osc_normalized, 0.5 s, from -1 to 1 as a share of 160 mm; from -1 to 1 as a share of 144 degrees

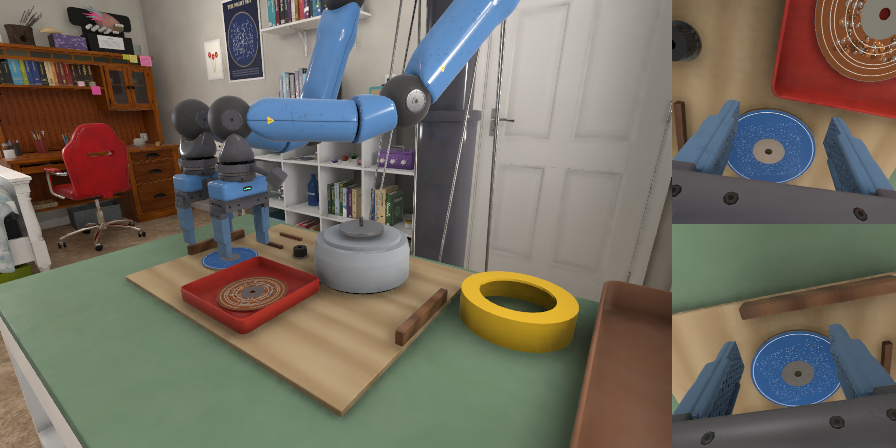R 551 -201 59, 0 0 -100, -100 -3 0, 76. L 548 -80 60, 0 -1 -100, 100 4 0, 76. Base. Camera 905 463 295, -71 -63 -31, -65 76 -2

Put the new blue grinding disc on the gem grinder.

[0.000, 0.000, 0.000, 0.000, 0.000, 0.000, -0.63, -0.006, -0.008, 0.004, 0.000, 0.000, 0.000, -0.61, 0.000, 0.000, 0.000]
